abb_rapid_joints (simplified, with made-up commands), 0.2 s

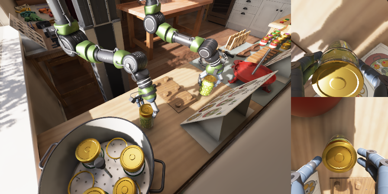R joints -22 -5 101 -14 -59 -158, 476 -90 132, -1 -1 -100, -100 -4 1, 78, tips 0 -48 146, 12 47 146, -12 47 147. L joints 13 4 83 -20 -51 -148, 529 352 82, 0 0 -100, 80 60 0, 70, tips 0 43 145, 12 -43 146, -12 -44 146. Torso joints 792. Base. Camera 787 -332 641, -54 41 -73, 62 79 -2
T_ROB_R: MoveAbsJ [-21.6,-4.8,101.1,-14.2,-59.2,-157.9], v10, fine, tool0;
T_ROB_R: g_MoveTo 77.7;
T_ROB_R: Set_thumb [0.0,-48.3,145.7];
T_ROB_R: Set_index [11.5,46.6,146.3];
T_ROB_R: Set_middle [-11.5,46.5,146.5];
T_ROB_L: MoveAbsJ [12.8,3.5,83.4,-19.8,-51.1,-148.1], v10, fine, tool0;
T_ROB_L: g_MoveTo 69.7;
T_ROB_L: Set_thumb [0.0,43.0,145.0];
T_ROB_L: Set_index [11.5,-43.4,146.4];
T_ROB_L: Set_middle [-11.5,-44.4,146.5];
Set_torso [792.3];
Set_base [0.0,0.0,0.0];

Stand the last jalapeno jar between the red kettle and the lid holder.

T_ROB_R: MoveAbsJ [-19.8,-5.4,101.6,-7.4,-56.9,-168.4], v150, fine, tool0;
T_ROB_R: g_MoveTo 78.2;
T_ROB_R: Set_thumb [0.0,-48.2,145.8];
T_ROB_R: Set_index [11.5,47.3,146.3];
T_ROB_R: Set_middle [-11.5,47.1,146.5];
T_ROB_L: MoveAbsJ [12.8,3.4,83.6,-19.9,-51.1,-148.1], v10, fine, tool0;
T_ROB_L: g_MoveTo 54.8;
T_ROB_L: Set_thumb [0.0,11.3,137.2];
T_ROB_L: Set_index [11.5,-17.7,141.6];
T_ROB_L: Set_middle [-11.5,-16.7,141.6];
Set_base [0.1,0.0,0.0];
